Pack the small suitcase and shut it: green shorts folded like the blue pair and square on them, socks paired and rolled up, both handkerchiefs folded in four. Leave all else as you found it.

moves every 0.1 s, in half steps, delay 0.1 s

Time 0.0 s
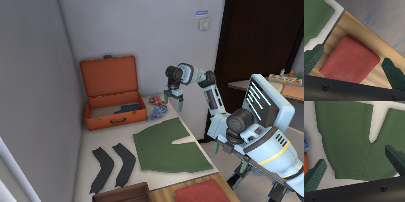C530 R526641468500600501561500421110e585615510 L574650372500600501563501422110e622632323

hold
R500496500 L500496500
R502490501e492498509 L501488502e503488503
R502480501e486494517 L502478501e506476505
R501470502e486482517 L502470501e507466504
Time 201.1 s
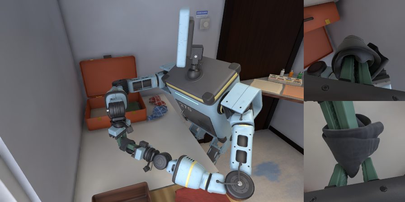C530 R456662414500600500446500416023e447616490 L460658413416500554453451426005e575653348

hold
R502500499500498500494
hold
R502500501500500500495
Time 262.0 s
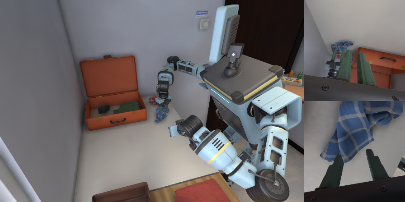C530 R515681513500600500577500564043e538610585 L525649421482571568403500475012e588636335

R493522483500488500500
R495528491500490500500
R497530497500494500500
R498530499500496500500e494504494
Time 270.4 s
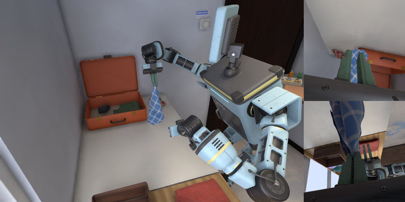C530 R501608472515582444597500525002e528589566 L525649421482571568403500475012e588636335

hold
hold
hold
hold
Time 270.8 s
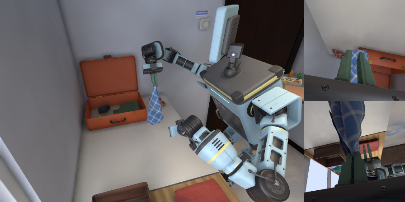C530 R501608472515582444597500525002e528589566 L525649421482571568403500475012e588636335

hold
hold
hold
hold
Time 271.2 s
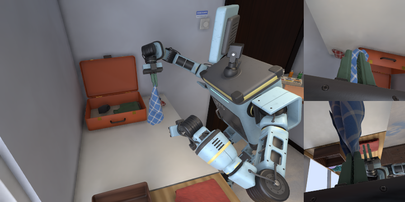C530 R501608472515582444597500525002e528589566 L525649421482571568403500475012e588636335

hold
hold
hold
hold
hold
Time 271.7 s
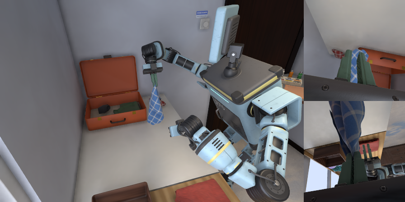C530 R501608472515582444597500525002e528589566 L525649421482571568403500475012e588636335

hold
hold
hold
L491498511509500501540
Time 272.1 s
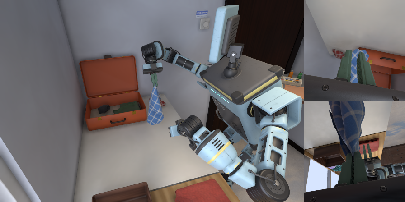C530 R501608472515582444597500525002e528589566 L525649421482571568403500475012e588636335

L478498525516500504540
L469498537523500506540
L463496543528500508540
L460496548530500510528
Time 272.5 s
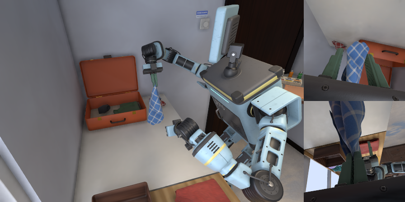C530 R501608472515582444597500525002e528589566 L519649428480558579403500475056e586642339

L462496545530500508500
L469496537525500507500
L478498525518498505500
L490498514
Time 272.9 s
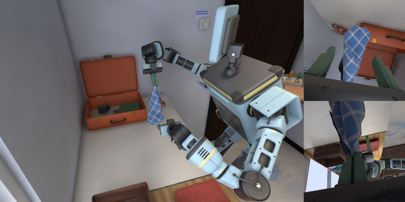C530 R501608472515582444597500525002e528589566 L512648436477542588403500475070e583650345

hold
hold
hold
R500486500498500501500e504488501
R501468502496500499500
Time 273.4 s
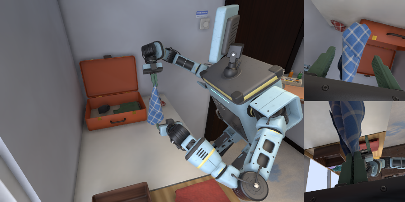C530 R501608472515582444597500525002e528588566 L512648437477541588403500474070e583650345

R501452502493500498500
R501446502493500498500
R499442502491500499500
R501442502491500497500
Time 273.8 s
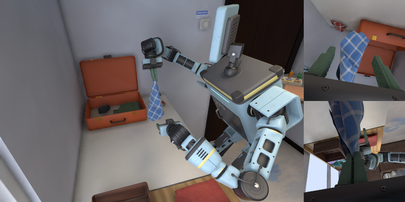C530 R501597472516579440597500525002e529585565 L512648437477541588403500474070e583650345

R501442502491500497500e504482493
R501440502491500499500e506478492
R499442502491500499500e501488491 L500500500
R501442502491500499500e493496485
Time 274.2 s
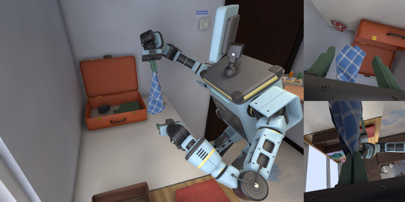C530 R501584473517574435597500526002e530582564 L512648437477541588403500474070e583650345

R501456502493500498500
R498468501495500497500
R500482500
hold
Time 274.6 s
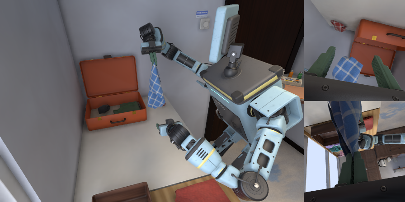C530 R501575473518571432597500526002e529581561 L512648437477541588403500474070e583650345

hold
hold
hold
hold
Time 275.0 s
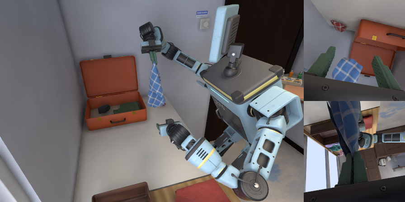C530 R501575473518571432597500526002e529581561 L512648437477541588403500474070e583650345

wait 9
R497500497500506500500
R493502492500514500500
R492502486500518500500
R491502484500522500500
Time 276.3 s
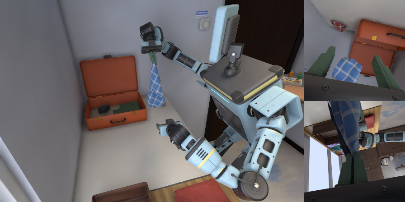C530 R500576472514571431598500519002e529580562 L512648437477541588403500474070e583650345

R491504484500524500500
R491504484498522501500
R491504484498522501500
R491504484500524500500
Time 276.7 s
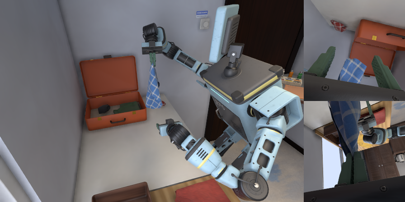C530 R498577468502570429600500503002e530579563 L512648437477541588403500474070e583650345

R491502484500524500500
R491502484500524500500e499498496
R489504485500522500500
R489504485500522500500
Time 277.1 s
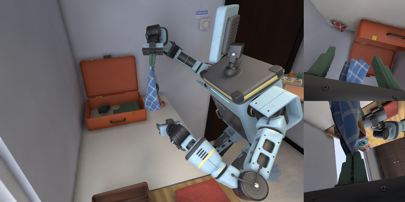C530 R496577465490571430599500485002e530579563 L512648437477541588403500474070e583650345

R492504488500518500500
R495502491500514500500
hold
hold
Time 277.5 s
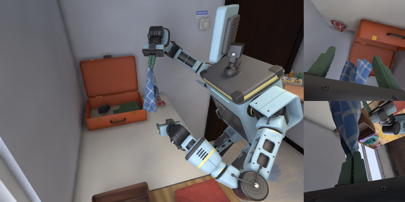C530 R495578462481571432596500473002e531577562 L512648437477541588403500474070e583650345

hold
hold
hold
hold
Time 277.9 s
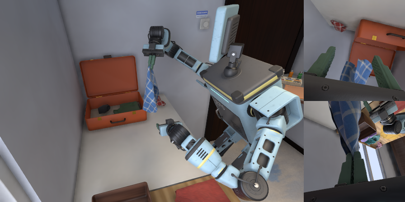C530 R495578462481571432596500474002e531577562 L512648437477541588403500474070e583650345

hold
hold
hold
hold
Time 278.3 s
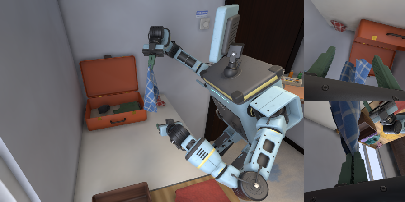C530 R495578463481571432596500474002e531577562 L512648437477541588403500474070e583650345

hold
hold
hold
hold
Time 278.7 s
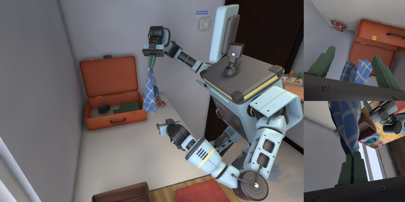C530 R495578463481571432596500474002e531577562 L512648437477541588403500474070e583650345

hold
hold
hold
L497494505502494501490
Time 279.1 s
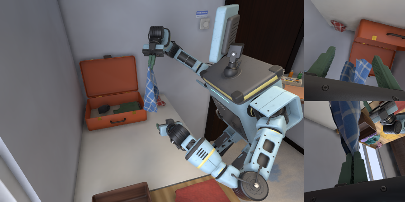C530 R495578463481571432596500474002e531577562 L512648437477541588403500474070e583650345

L498484513504484501500
L500478519505476503500
L498472521505472503500
L498472521505472503500
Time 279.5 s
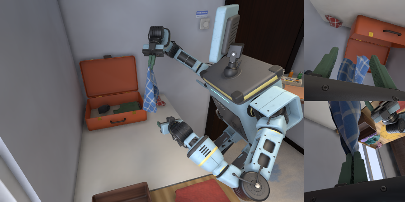C530 R495578463481571432596500474002e531577562 L511644440465538585408500462060e584649344

L498472521505472503500
L499476517505476503500e494492500
L500482513502482501500
L500490506
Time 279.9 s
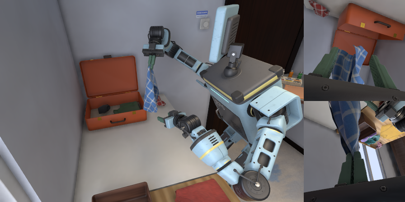C530 R495578463481571432596500474002e531577562 L511638444449535578416500445060e582647344

L499496502502498499500
hold
L500502500500500500500
hold
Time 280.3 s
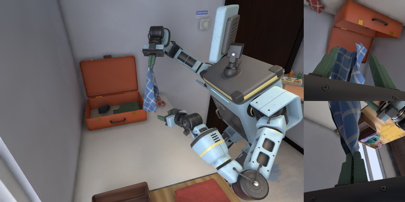C530 R495578462481571432596500474002e531577562 L511638445447534577418500443060e582648345

L500500500
L498500501500498500492
L494504506502494501500
L490506514504488505500
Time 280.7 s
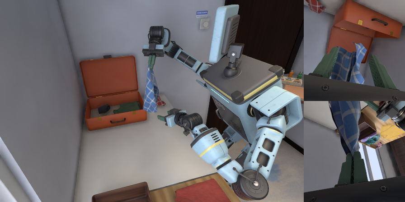C530 R495578462481571432596500474002e531577562 L511638445446534577418500442052e582649345

L485510519506480506500
L480510523509474508500
L478510523509472508500
L480510523509474508500
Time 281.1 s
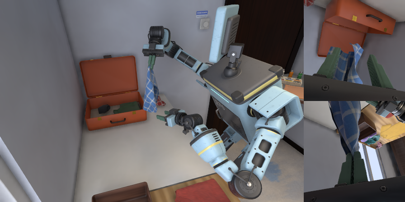C530 R495578463481571432596500474002e531577562 L507640449433527569428500430052e581659354

L484508517506478506500
L489506512504484505500
L494502506503492503500
hold
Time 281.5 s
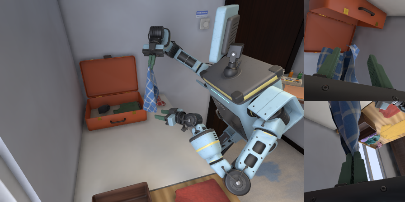C530 R495578463481571432596500474002e531577562 L504641453423521560439500421052e581667362

hold
hold
Le495488491
Le488468474
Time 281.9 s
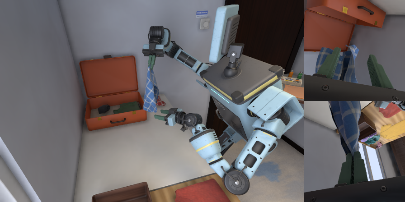C530 R495578463481571432596500474002e531577562 L504641453423521560439500421052e580666362

L500500500e485452465
Le485448465
L500500500500498500500e484446469
Le485446471
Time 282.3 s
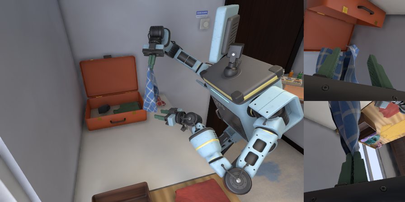C530 R495578462481571432596500474002e531577562 L504641453422521559439500420052e577656355

Le490460480
hold
L500500500
hold
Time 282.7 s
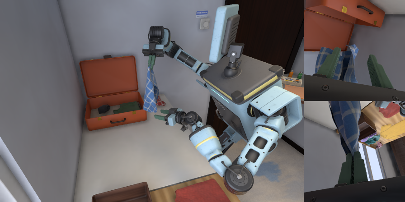C530 R495578463481571432596500474002e531577562 L504641453422521559440500420052e576651352

hold
L495500504
L490502509
L486504515
L482504518
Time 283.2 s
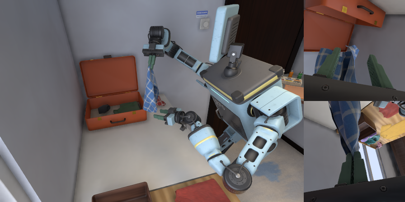C530 R495578463481571432596500474002e531577562 L502642455422521559440500420052e574651354

L481502518
L481502518
L484502515
L488502510
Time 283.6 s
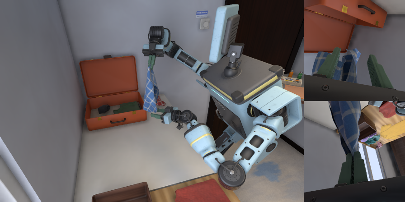C530 R495578463481571432596500474002e531577562 L498642459422521559440500420052e571652358

hold
hold
hold
L492504509
L486506515
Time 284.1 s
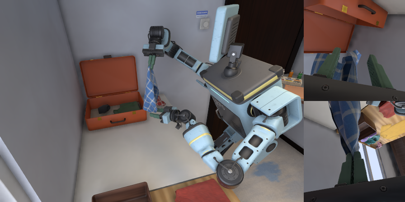C530 R495578462481571432596500474002e531577562 L497642459422521559440500420052e570652360

L489506512
L495502504
hold
hold
